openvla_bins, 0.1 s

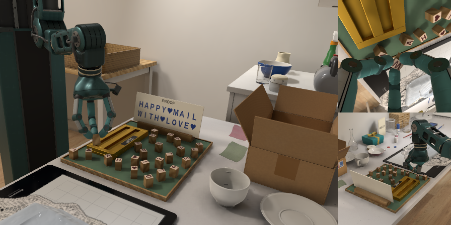R -193 53 736, 12 99 -9, 36 -13 -93, 14, tips 0 -11 150, 15 9 152, -15 9 152. Base. Camera 399, 8 -94 -35

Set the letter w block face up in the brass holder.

128 127 130 124 90 129 0 128 128 128 128 128 128 128 128 128 128 128 128
